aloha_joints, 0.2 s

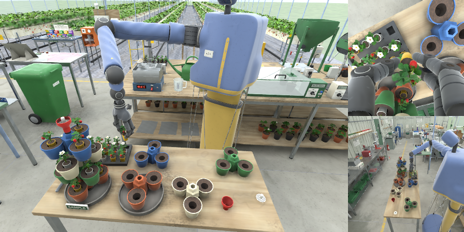R joints 101 44 -119 106 -68 1 57, 729 -291 219, 0 -1 -100, -6 100 -1, 23, tips 0 -23 176, 15 22 177, -15 24 178. Torso joints 932. Base. Camera 1279 432 895, -70 -47 -54, -56 83 1
[1.761, 0.773, -2.068, 1.857, -1.195, 0.023, 0.995, 0.15, 0.000, -0.023, 0.176, 0.015, 0.022, 0.177, -0.015, 0.024, 0.178, 0.932, 0.000, 0.000, 0.000]

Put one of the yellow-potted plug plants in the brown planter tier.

[1.757, 0.680, -2.050, 1.782, -1.198, 0.060, 0.950, 0.06, 0.000, -0.017, 0.175, 0.015, 0.019, 0.176, -0.015, 0.018, 0.177, 0.933, 0.000, 0.000, 0.000]
